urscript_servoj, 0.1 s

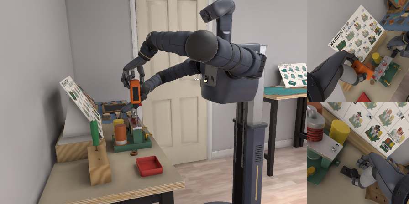R joints 60 57 -78 117 35 -69 69, 519 -224 54, 0 0 -100, 100 -3 0, 42, tips 15 18 124, 21 75 125, 4 75 125, -12 76 122, -27 78 109. L joints 104 32 -85 111 75 -75 60, 507 16 303, 1 -4 -100, -91 41 -2, 34, tips 28 -22 124, 22 -74 125, 5 -68 124, -10 -43 56, -22 -42 51. Torso joints 736. Base. Camera 644 990 426, -22 -95 -20, -97 23 -5
servoj([1.0458, 0.9997, -1.3665, 2.0477, 0.6115, -1.1991, 1.2033]) # right
rq_move(145) # right
set_thumb([0.015, 0.018, 0.124]) # right
set_index([0.021, 0.075, 0.125]) # right
set_middle([0.004, 0.075, 0.125]) # right
set_ring([-0.012, 0.076, 0.122]) # right
set_little([-0.027, 0.078, 0.109]) # right
servoj([1.8216, 0.5506, -1.4810, 1.9404, 1.3014, -1.3087, 1.0439]) # left
rq_move(164) # left
set_thumb([0.028, -0.022, 0.124]) # left
set_index([0.022, -0.074, 0.125]) # left
set_middle([0.005, -0.068, 0.124]) # left
set_ring([-0.010, -0.043, 0.056]) # left
set_little([-0.022, -0.042, 0.051]) # left
set_torso([0.736])
set_base([0.000, 0.000, 0.0000])

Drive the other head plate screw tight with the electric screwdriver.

servoj([1.0464, 0.9984, -1.3664, 2.0444, 0.6127, -1.1977, 1.2016]) # right
rq_move(144) # right
set_index([0.021, 0.075, 0.126]) # right
set_ring([-0.013, 0.077, 0.122]) # right
servoj([1.8369, 0.5214, -1.4952, 1.9376, 1.2825, -1.3674, 1.1407]) # left
rq_move(203) # left
set_thumb([0.007, -0.051, 0.114]) # left
set_index([0.023, -0.057, 0.122]) # left
set_middle([0.006, -0.060, 0.122]) # left
set_ring([-0.010, -0.043, 0.055]) # left
set_little([-0.021, -0.041, 0.051]) # left
set_base([0.000, 0.000, -0.0002])
